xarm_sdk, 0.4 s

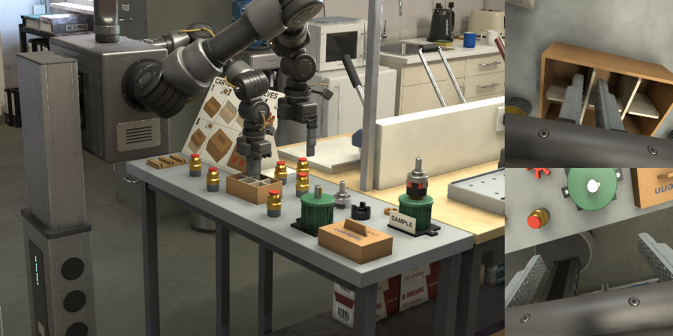R 420 -320 231, 0 0 -100, 0 -100 0, 110. L 502 -2 47, 0 0 -100, 11 -99 0, 15. Base. Camera -751 -1868 754, 53 80 -29, 83 -55 1
right.set_servo_cartesian([419.6, -320.0, 230.9, -180.0, 0.0, 0.0])
right.set_gripper_position(850)
left.set_servo_cartesian([502.0, -1.9, 47.2, 179.8, 0.2, 6.6])
left.set_gripper_position(115)
base.move(0.0, 0.0, 0.0)

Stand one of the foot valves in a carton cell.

left.set_servo_cartesian([501.2, -0.3, 67.2, 179.8, 0.2, 6.6])
